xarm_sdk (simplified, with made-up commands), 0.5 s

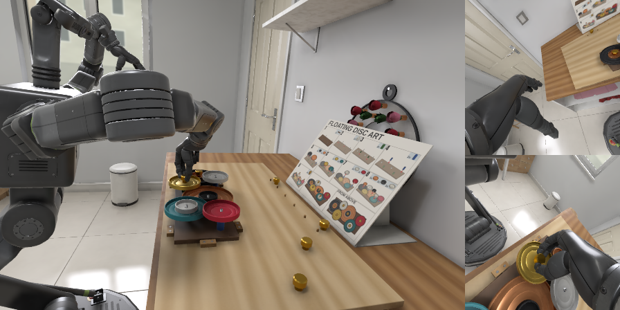R 384 -168 83, 0 -1 -100, -10 99 -1, 18, tips 15 30 124, 24 63 125, 6 63 125, -10 41 57, -21 41 52. L 280 249 348, 0 0 -100, -100 0 0, 96, tips 15 12 123, 21 -106 124, 4 -106 125, -13 -107 122, -28 -104 102. Base. Camera 158 -883 372, 46 84 -27, 89 -46 7
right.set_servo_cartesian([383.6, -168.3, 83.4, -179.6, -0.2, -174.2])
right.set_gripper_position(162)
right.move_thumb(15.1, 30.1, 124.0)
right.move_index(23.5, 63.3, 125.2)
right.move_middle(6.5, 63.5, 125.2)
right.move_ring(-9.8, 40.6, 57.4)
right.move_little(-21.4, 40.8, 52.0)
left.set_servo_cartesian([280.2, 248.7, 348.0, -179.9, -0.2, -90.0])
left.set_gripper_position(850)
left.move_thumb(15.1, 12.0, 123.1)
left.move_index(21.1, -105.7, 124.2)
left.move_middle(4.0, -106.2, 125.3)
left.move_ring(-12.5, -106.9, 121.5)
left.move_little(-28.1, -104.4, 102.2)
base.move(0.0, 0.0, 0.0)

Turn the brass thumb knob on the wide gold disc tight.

right.set_servo_cartesian([381.8, -168.0, 83.8, -180.0, 0.0, -219.1])
right.set_gripper_position(33)
right.move_thumb(16.9, 48.8, 118.0)
right.move_index(22.0, 55.3, 122.9)
right.move_middle(6.1, 52.5, 120.5)
right.move_ring(-10.7, 42.3, 55.7)
right.move_little(-21.3, 41.5, 51.3)
left.set_servo_cartesian([280.1, 249.0, 347.8, -179.9, -0.3, -90.0])
base.move(0.1, 0.0, 0.0)
